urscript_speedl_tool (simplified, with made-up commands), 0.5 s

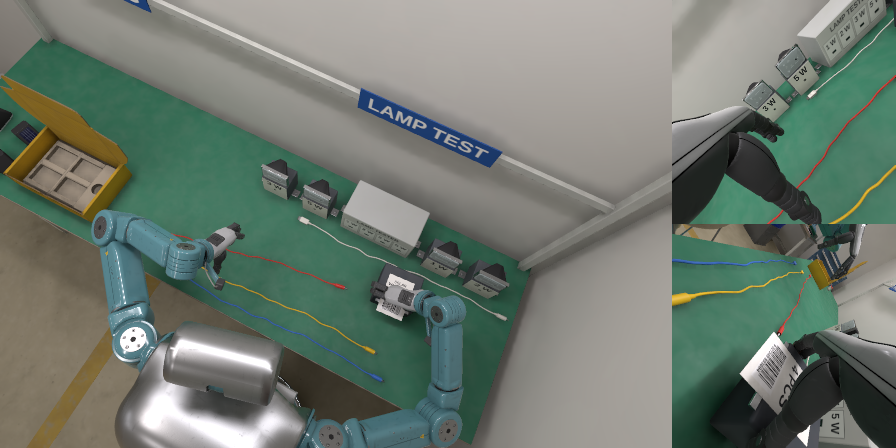R 247 1229 247, 8 97 23, -92 -1 38, 96, tips 15 -18 119, 21 113 118, 4 111 122. L -216 1143 346, -1 100 -3, -45 -3 -89, 96, tips 15 12 123, 21 -106 124, 4 -106 125. Base. Camera 1289, 6 93 35, 100 -6 0

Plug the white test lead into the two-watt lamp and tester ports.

right: speedl(in_tool([0.000, -0.001, -0.030, 0.00, 0.00, 0.00]), a=5)
right: rq_move(0)
right: set_thumb([0.002, 0.003, 0.000])
right: set_index([0.000, -0.002, 0.000])
right: set_middle([0.000, 0.002, 0.001])
left: speedl(in_tool([0.000, 0.000, 0.000, 0.00, 0.00, 0.00]), a=5)
left: rq_move(0)
left: set_thumb([0.000, 0.000, 0.000])
left: set_index([0.000, 0.000, 0.000])
left: set_middle([0.000, 0.000, 0.000])
set_base([0.000, 0.000, 0.000])
